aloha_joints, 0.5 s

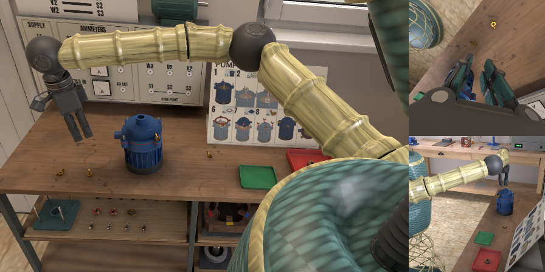R joints 105 -6 80 72 106 92 -22, 724 287 163, 1 -15 -99, 99 13 -1, 26. Torso joints 557. Base. Camera -17 257 693, 71 -35 -62, -38 -92 7
[1.836, -0.100, 1.389, 1.257, 1.845, 1.601, -0.388, 0.23, 0.557, 0.000, 0.000, 0.000]

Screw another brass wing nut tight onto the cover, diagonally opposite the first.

[1.714, -0.215, 1.340, 1.108, 1.701, 1.487, -0.954, 0.23, 0.557, 0.000, 0.000, 0.000]
